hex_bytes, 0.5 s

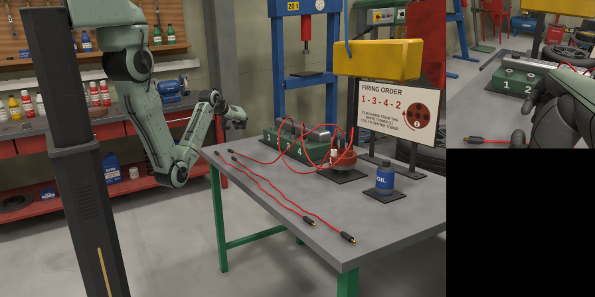R 12 417 1494, -10 87 49, 94 -8 33, 15, tips 22 32 129, 23 81 131, 8 52 89, -14 49 80. Base. Camera 575, -3 32 95, 100 8 0

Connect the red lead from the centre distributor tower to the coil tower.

A198B1CF88B261168BDD8800800800800800800800800800800800800800800800
